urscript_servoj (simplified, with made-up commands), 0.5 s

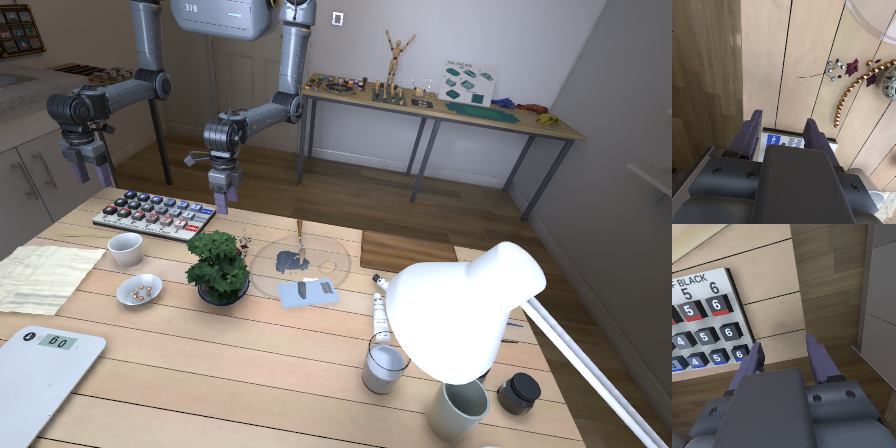R joints 3 0 2 95 -4 -97 4, 448 -254 72, 0 -1 -100, -4 -100 1, 60. L joints 6 1 -19 91 19 -98 88, 451 148 72, -1 1 -100, 100 -4 -1, 60. Torso joints 520. Base. Camera 1199 481 616, -80 -1 -59, -11 99 13
right: servoj([0.0437, -0.0012, 0.0313, 1.6534, -0.0654, -1.6961, 0.0764])
right: rq_move(92)
left: servoj([0.1094, 0.0104, -0.3342, 1.5859, 0.3363, -1.7033, 1.5297])
left: rq_move(92)
set_torso([0.520])
set_base([0.000, 0.000, 0.0000])

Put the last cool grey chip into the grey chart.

halt
